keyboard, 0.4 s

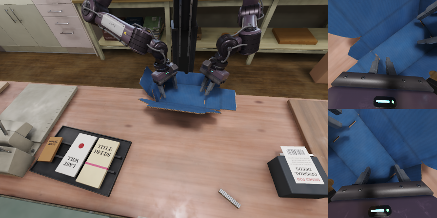R -9 552 523, 20 96 -20, -73 0 -69, 70. L 151 529 490, -29 94 -20, -58 0 81, 19. Base. Camera 1390, -5 80 60, 100 7 0

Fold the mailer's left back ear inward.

R> d2 f23 x1 L> d44 s24 k2 e16 j4 x19
